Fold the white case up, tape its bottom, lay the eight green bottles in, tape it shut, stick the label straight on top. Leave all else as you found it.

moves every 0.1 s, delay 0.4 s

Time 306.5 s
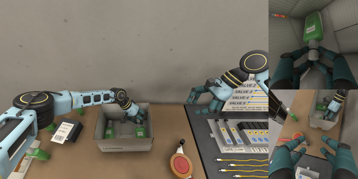C548 R566600324451586487474500597041t519472631i519528631m481528631r481472631e621577264 L512658340554584493421554531018t519518631i519484630m481495630r481505630e428576302 E500549

L505524503502485500500i499530483e509528489
L504528503498486503500i499530483e514534486
L502530502497486504500i499530483e515535484
L500523500497489504500i499529483e512526487
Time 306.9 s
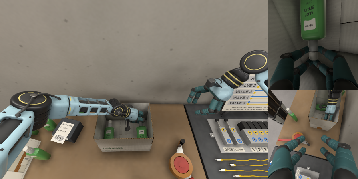C548 R566600324451586487474500597041t519472631i519528631m481528631r481472631e621577264 L513665344558579521419555518016t519517630i519485629m481495630r481505630e428576302 E500549

hold
hold
hold
hold
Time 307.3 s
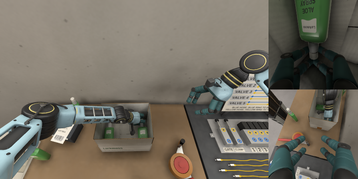C548 R566600324451586487474500597041t519472631i519528631m481528631r481472631e621577264 L515674345552581528415553504015t519516630i519486629m481495630r481505630e432587297 E500549

hold
hold
hold
hold
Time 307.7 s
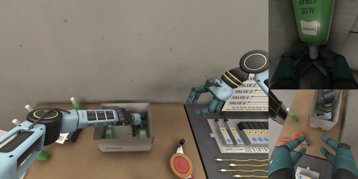C548 R566600324451586487474500597041t519472631i519528631m481528631r481472631e621577265 L515676345549582529414552500015t519517630i519486629m481495630r481505630e433588297 E500549

hold
L498499499501500500500t500487496i500519492m500518490r500482490
Lt500498500i500504499m500503499r500497499
Lt500501500i500499500m500498500r500502500
Lt500503500i500497500m500496500r500504500
Lt500507500i500493500m500489500r500511500
Lt499514499i500485500m500479500r500521500
Lt499508500i500490501r500519501
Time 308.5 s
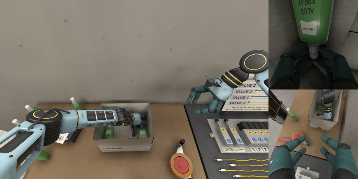C548 R566600324451586487474500597041t519472631i519528631m481528631r481472631e621577265 L514676345549582530414551500021t519520631i519482630m481493631r481506631e432588296 E500549

Lm500487500r500514500
hold
Lr500503500
L498497498
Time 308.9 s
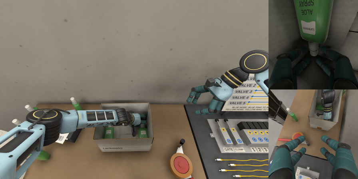C548 R566600324451586487474500597041t519472631i519528631m481528631r481472631e621577265 L514676345549582530414552500042t519530631i519471630m481476631r481523631e432588296 E500549

L494490495e488500497
L488478492e475500493
L483464489e464501487
L482450488e460501483
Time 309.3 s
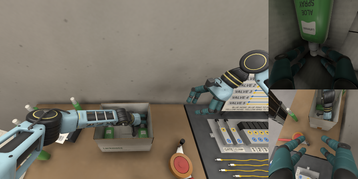C548 R566600324451586487474500597041t519472631i519528631m481528631r481472631e621577265 L514676345549582530414551500044t519529631i519470631m481471631r481530631e432588296 E500549

L486437491e465503481
L491430494e474504483
L496428498e482498491
L498429500
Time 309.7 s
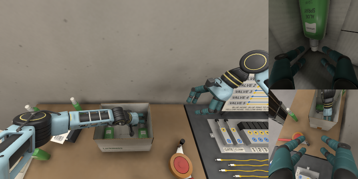C548 R566600324451586487474500597041t519472631i519528631m481528631r481472631e621577264 L510666342549582530414551500044t518530631i519470631m481471631r481530631e421588292 E500549

L499428500
L494432507
L478448526
L459466542
